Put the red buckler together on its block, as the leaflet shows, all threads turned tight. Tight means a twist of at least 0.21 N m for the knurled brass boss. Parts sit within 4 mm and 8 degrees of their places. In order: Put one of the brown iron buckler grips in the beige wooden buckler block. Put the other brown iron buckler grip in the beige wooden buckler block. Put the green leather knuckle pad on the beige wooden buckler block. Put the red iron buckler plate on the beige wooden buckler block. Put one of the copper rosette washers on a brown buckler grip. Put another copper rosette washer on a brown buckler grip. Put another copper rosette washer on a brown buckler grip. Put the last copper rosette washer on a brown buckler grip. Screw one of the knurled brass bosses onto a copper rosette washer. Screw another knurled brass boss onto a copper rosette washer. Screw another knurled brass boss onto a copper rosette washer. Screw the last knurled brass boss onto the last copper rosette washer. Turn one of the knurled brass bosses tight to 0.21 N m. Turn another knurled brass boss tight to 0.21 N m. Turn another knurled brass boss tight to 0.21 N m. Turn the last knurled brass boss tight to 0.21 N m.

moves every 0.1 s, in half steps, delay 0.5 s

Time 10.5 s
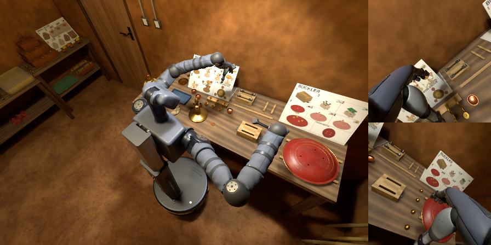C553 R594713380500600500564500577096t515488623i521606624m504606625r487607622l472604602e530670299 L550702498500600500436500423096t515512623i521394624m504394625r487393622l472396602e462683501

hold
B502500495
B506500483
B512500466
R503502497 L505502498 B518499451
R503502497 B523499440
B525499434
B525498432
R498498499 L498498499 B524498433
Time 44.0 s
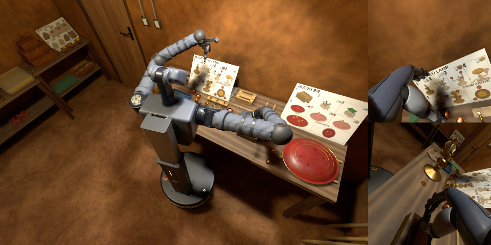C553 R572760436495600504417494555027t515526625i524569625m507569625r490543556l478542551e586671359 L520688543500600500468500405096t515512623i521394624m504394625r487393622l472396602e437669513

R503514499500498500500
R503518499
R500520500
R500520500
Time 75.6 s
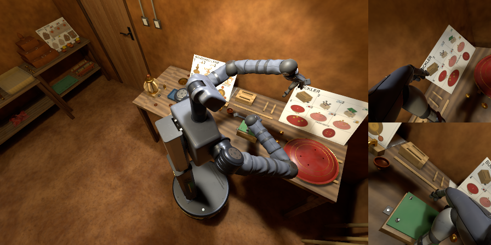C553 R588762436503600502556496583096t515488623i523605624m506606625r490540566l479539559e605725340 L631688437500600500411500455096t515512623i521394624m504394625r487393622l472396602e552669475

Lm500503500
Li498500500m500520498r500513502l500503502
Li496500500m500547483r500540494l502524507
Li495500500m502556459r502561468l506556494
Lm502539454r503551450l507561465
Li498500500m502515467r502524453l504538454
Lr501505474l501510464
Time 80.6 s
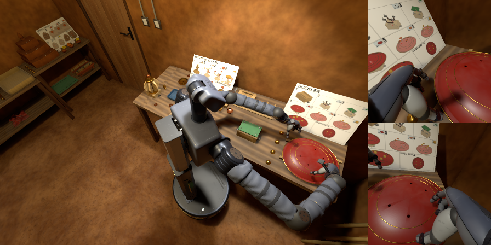C553 R671769353485591537590497544054t515500624i515595626m506544574r490540566l479539560e590707284 L656772418517588456406500465054t515501625i515406626m506456575r490460566l479461560e552719465

R516502483502504501500
hold
R500500500
hold
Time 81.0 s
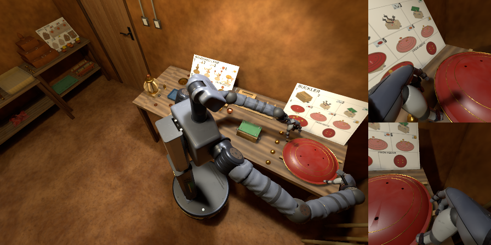C553 R684771341483589543593499537054t515500624i515595626m506544574r490540566l479539560e594711291 L656772418517589456407500465054t515501625i515406626m506456575r490460566l479461560e552719465

R500502500 L498502499
R500512500 L501512498498500499500e502498496
R500524500 L503526499e503496493
R500536500 L503536499e504504486
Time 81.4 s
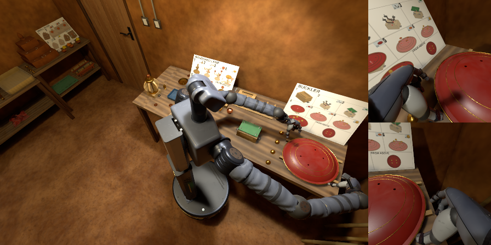C553 R687771338483588544593500536054t515500624i515595626m506544574r490540566l479539560e596712294 L656772418517589456406500465054t515501625i515406626m506456575r490460566l479461560e552719465

R498544499 L500542500
R500542500 L500542500
R500536500 L498538499
R500528500 L498528499
R500520500 L499520502
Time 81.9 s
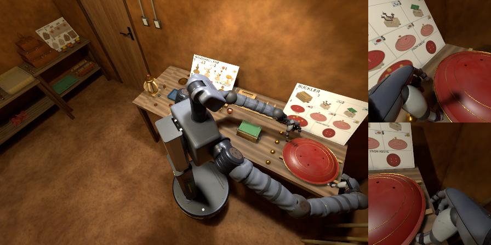C553 R687774338484588544593500535054t515500624i515595626m506544574r490540566l479539560e597714296 L656774418517588456406500465054t515501625i515406626m506456575r490460566l479461560e552719464

R497518503i499499500 L502512496
R495512506i498496500 L505506489
R493504510 L506502483
R491500514i498496500 L507500481
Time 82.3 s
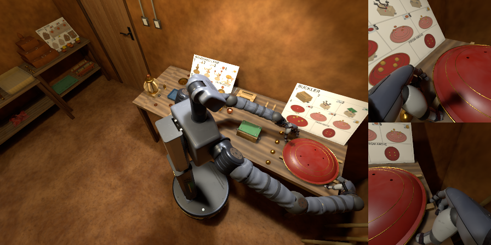C553 R687783338483588544593500536054t515500624i515595626m506544574r490540566l479539560e597718300 L656783418517588456406500465054t515501625i515406626m506456575r490460566l479461560e552722460

R491498514i499496500 L506500483
R493498515i499497501 L504500486
R495498515 L504498486t501497500i500504500m500500499r500500499
R495500515i501498501 L505498485t502491501i501510501m500500497r500500497l500500498
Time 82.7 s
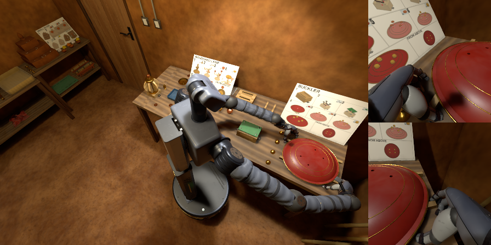C553 R686786339484588544593499536055t515500624i516597625m506544574r490540566l479539560e598720302 L657786417517588456406500465054t515501625i515406626m506456575r490460566l479461560e552723457

R496500514t504500501 L503496488t503484501i502516501l501500497
Ri503498501 Lt504487501i503511501m500500497r500500497
Rt506500501i504498501 Lt504492501i503504501m500500497r500500497l501499497
Rt507500501 Lt504497500i502498500m500500497r500500497
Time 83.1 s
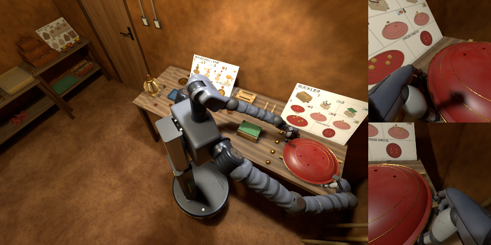C553 R685786341484588544594500535054t513500624i514594625m506544574r490540566l479539560e596720300 L658787414517588456407500464055t513501625i514406625m506456575r490460566l479461560e553723453

Rt506502501 L501496487t504499500i502496500m500500497r500500497l500500498
R496496514t504508501i502493501m500500498r500500498l500500499 L501492487t504500500i502497500m500500497r500499498l500499498
R496490514t503515501i502487501m500500497r500500497l501500497 L501488487t504501500i502497500m500500499r500499500l500500499
R496484514t504521500i503480501m500500497r500500497 L501482487t504502500m500500501r500499501l500500501
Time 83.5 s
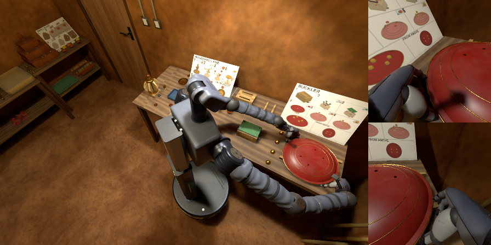C553 R685786342484589544594500535055t511499624i512594625m506544574r490540566l479539560e596720299 L658787414516588456407500464046t511496625i513415626m506456572r490460563l479461557e554723452

R497476512t504515500i503484501m500500497r500500497l501501497 L500474487i502498500m500500503r500500502l500501502
R497468512t505508500i503489500m500500497r500500497l501500497 L500466487r500500502l500501503
R495464511t505503500m500500497r500500497 L500458487m500500503r500501502
R494460508t505501500i502494500m500500497r500500497l500500498 L499454484t507502500r500500502
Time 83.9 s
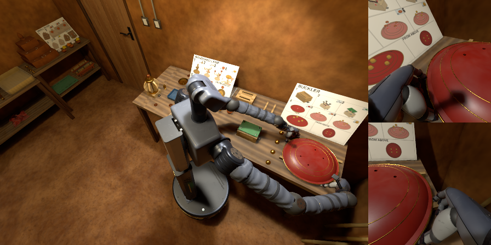C553 R685786341484589544594500535054t512500625i513594625m506544574r490540566l479539560e596720299 L658787414516588456407499464048t511496624i513410626m506456568r490459560l479460554e554723452

R496456509t505493500i502504500m500500497l500501498 L500454485t507502501e507476514
R497452512t505492500i502506500r500501499l500501499e500472485 L501452489i503498500l500500501
R497450516i502506500m501500500l500501500 L500450491m500500501r500500501
R495454515t505494500m500500502r500501502l500500502 L498452490
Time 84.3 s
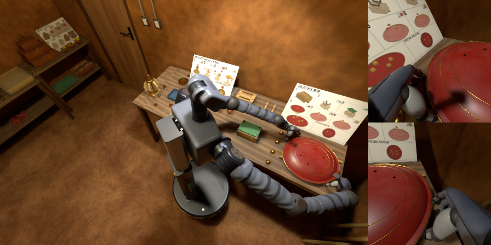C553 R685783342484589544594500535037t510513625i513586626m506544570r490540562l479540556e596718297 L659784414517589457407500464050t508497624i512409625m506456570r490459562l479460556e554722454

R494462513i502503500m500500503 L496460489
R497476512m500500503r500500503l500499503 L499474488
Rm500500503
Rt506497500i503502500r500500502
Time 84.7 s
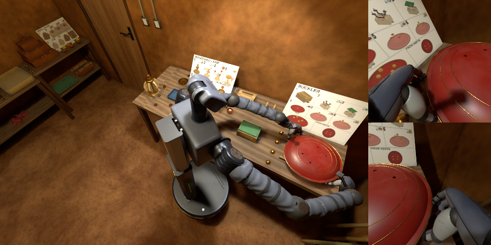C553 R685776341484589543594500535042t510508624i513587625m506544566r490540559l479540553e595714294 L659776413517588457407500464052t508499624i513408625m506456572r491459564l478461557e555718458

Rm500500502l500500501 L499490488
Rr500500501
L499490488i502500500 B500500499
Rm500500501r500499501l501500501 B500500495
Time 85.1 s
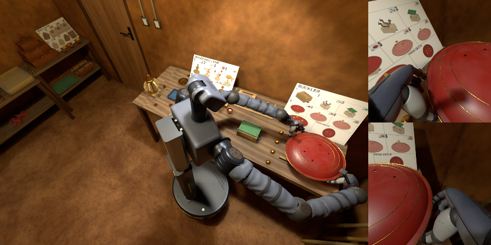C553 R685769342484589543594500535049t509503624i513591625m506544569r490541561l479540556e595710292 L658769414517588456407500464052t509499624i513407625m506456572r491459564l478461558e555715461

B500500488
B500500480
R497492507 B500500471
L499490484 B500500463
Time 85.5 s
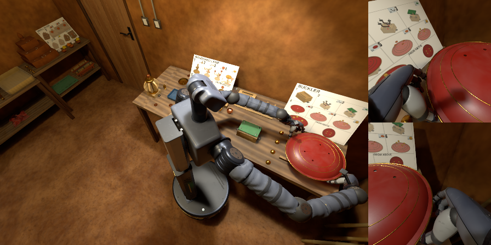C553 R685769342484589543594500535050t510502624i513592625m506544572r490541563l478539557e595710292 L658769414517588456407500464052t509499624i513407625m506456572r491459564l478461558e555715461

R497492507 B500500456
B500500450
R496492509 B500500443
B500500437
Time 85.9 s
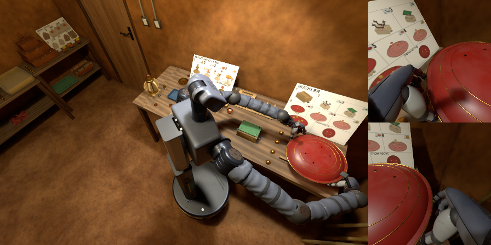C553 R684769336485589544595500532051t510502624i513592625m506544572r491540564l479539558e592710289 L660769408515588456406500467052t508499624i513407625m506456572r491459564l478461558e557715458

L496492485 B500500432
B500500428
R500492509 B500500424
B500500420
